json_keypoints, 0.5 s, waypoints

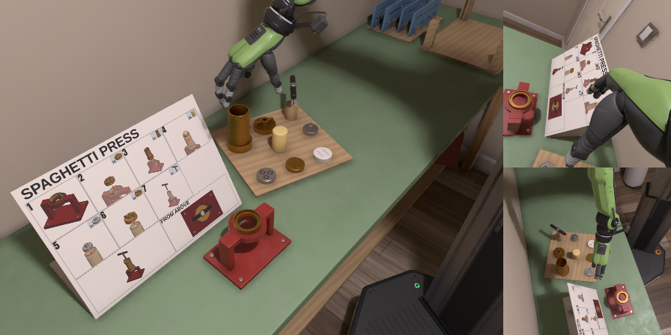R 505 -312 321, 0 0 -100, 100 0 0, 96, tips 15 -12 123, 23 106 124, 6 106 125, -10 40 69. Base. Camera 755 366 796, -25 -68 -68, -94 35 -1
{"arm": {"points": [504.6, -312.3, 440.5, 446.5, -312.2, 320.5, 562.5, -312.3, 320.5], "thumb": [15.0, -12.3, 123.0], "index": [23.2, 105.5, 124.3], "middle": [5.9, 106.3, 125.3], "ring": [-9.9, 39.8, 69.2]}, "base": [0.0, 0.0, 0.000]}

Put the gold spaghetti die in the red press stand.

{"arm": {"points": [478.1, -333.4, 430.7, 429.1, -333.1, 310.1, 529.9, -332.2, 311.3], "thumb": [15.1, -1.4, 124.2], "index": [23.9, 93.0, 125.5], "middle": [5.8, 96.5, 125.3], "ring": [-10.3, 40.0, 66.6]}, "base": [0.0, 0.0, 0.001]}
